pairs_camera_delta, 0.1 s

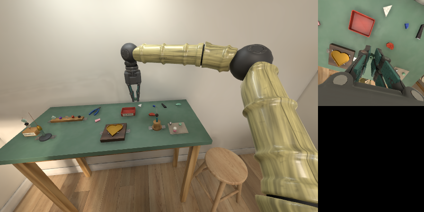R -134 -52 686, 1 86 52, 98 -10 15, 13. Camera 468, 0 -85 -53

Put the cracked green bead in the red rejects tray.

position x=-37 y=+5 z=+35 rotation rx=+1.0 ry=+0.5 rz=+0.5 grip=-4
